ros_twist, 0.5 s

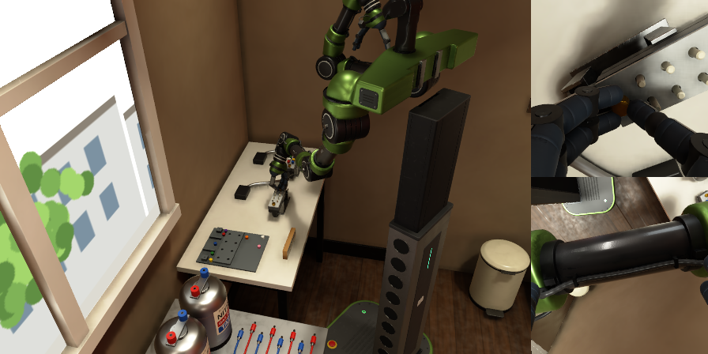R 275 -197 1626, 0 0 -100, 100 0 0, 126, tips 0 -75 146, 12 74 147, -12 74 147. L 580 23 953, -1 -3 -100, 9 100 -4, 3, tips 0 15 145, 12 -6 146, -12 -5 146. Base. Camera -662 1274 2261, 60 -56 -58, -71 -70 -5

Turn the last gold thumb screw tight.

right_twist: {linear: {x: 0.000, y: 0.000, z: 0.000}, angular: {x: 0.00, y: 0.00, z: 0.00}}
right_gripper: {position: 0.126}
right_thumb: {thumb_x: 0.000, thumb_y: 0.000, thumb_z: 0.000}
right_index: {index_x: 0.000, index_y: 0.000, index_z: 0.000}
right_middle: {middle_x: 0.000, middle_y: 0.000, middle_z: 0.000}
left_twist: {linear: {x: 0.000, y: 0.003, z: 0.002}, angular: {x: 0.01, y: -0.01, z: -1.48}}
left_gripper: {position: 0.000}
left_thumb: {thumb_x: 0.000, thumb_y: 0.014, thumb_z: 0.006}
left_index: {index_x: 0.000, index_y: -0.009, index_z: 0.003}
left_middle: {middle_x: 0.000, middle_y: -0.009, middle_z: 0.005}
cmd_vel: {linear: {x: 0.000, y: 0.000}, angular: {z: 0.000}}
